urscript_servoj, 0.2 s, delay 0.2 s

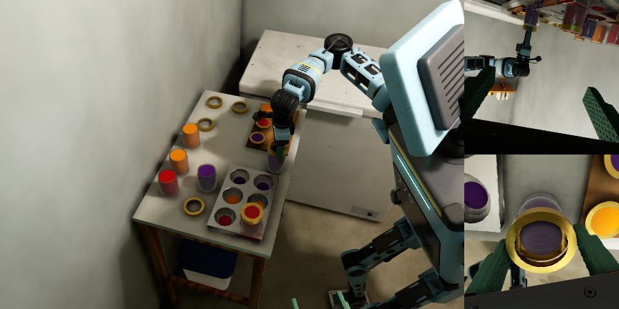R joints 126 77 -109 123 88 -83 -126, 393 -370 108, 0 -1 -100, -12 -99 1, 70. L joints 115 72 -110 108 -6 51 76, 439 206 197, 2 -98 -20, 100 2 0, 100. Torso joints 430. Base. Camera 686 484 1054, -10 -66 -74, -99 14 1
servoj([2.2069, 1.3364, -1.9052, 2.1538, 1.5384, -1.4424, -2.2051]) # right
rq_move(93) # right
servoj([2.0114, 1.2613, -1.9244, 1.8890, -0.0980, 0.8853, 1.3189]) # left
rq_move(24) # left
set_torso([0.430])
set_base([0.000, 0.000, 0.0000])

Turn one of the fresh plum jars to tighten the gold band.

servoj([2.1923, 1.3320, -1.9096, 2.1522, 1.5262, -1.4273, -2.2002]) # right
rq_move(121) # right
